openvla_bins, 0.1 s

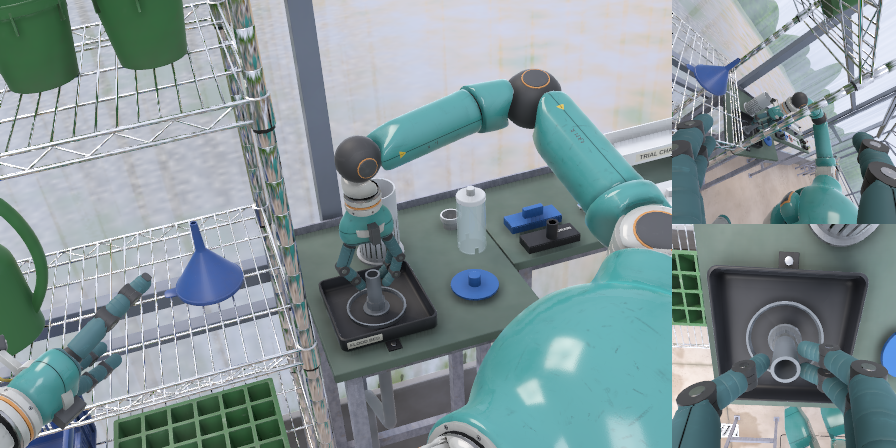R 62 93 1263, 12 82 56, 93 -29 22, 26, tips 0 -22 145, 12 21 146, -12 21 147. L -243 113 836, 44 -46 77, 45 -63 -63, 126, tips 0 75 145, 12 -74 147, -12 -74 147. Base. Camera 858, -12 -82 -55

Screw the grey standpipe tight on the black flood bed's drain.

128 128 128 122 98 107 36 128 128 128 128 128 128 128 128 128 128 128 128 128 128 128 255 128 128 128 128 128 128 128 128 128 128 128 128
